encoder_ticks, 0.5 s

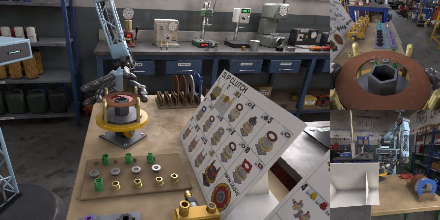R joints -47 59 -9 107 -66 77 -106, 631 134 996, 38 -90 -20, -92 -39 0, 134, tips 0 -82 175, 30 127 155, 0 75 178, -30 126 155. Torso joints 622. Base. Camera 991 -570 1308, -24 88 -41, 96 28 4
1518,2716,1950,3270,1292,2922,837,134,0,-82,175,30,127,155,0,75,178,-30,126,155,622,0,0,2048

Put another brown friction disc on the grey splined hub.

1520,2776,1953,3241,1291,2909,867,120,0,-77,176,30,128,154,0,66,179,-30,129,153,622,0,0,2048
